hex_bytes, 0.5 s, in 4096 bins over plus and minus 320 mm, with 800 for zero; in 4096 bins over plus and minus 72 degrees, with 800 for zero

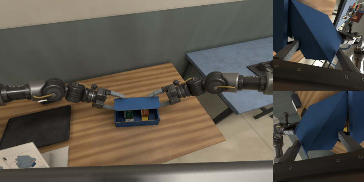R 98 529 327, -87 48 -9, 48 88 -3, 104. L -97 530 316, 88 47 2, 47 -88 10, 104. Base. Head -2 53. Camera 695, 0 80 60, 100 0 0

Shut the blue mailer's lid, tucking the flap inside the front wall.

6EC7CC75F50383D7C00F277276F81180281D8360E7800800800800800
